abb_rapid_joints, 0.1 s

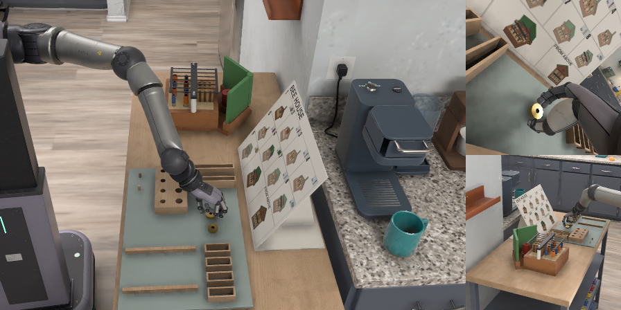R joints 78 116 -34 60 105 -41 -83, -329 -595 849, 0 0 -100, -38 -93 0, 31, tips 13 18 104, 20 61 105, 5 61 105, -8 34 55. Torso joints 799. Base. Camera -1289 -403 1897, 74 -19 -65, -19 -98 6
MoveAbsJ [77.7,116.4,-34.4,59.9,105.0,-41.1,-83.4], vmax, fine, tool0;
g_MoveTo 30.7;
Set_thumb [12.8,17.7,104.4];
Set_index [19.9,60.9,105.4];
Set_middle [5.1,60.9,105.3];
Set_ring [-8.3,33.8,55.3];
Set_torso [798.6];
Set_base [0.0,0.0,0.0];

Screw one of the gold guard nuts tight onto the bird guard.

MoveAbsJ [79.3,117.1,-34.3,59.1,104.6,-40.0,-84.1], vmax, fine, tool0;
g_MoveTo 23.3;
Set_thumb [12.8,21.5,104.4];
Set_index [19.9,56.0,105.4];
Set_middle [5.1,56.0,105.3];
Set_base [-0.2,-0.2,0.0];
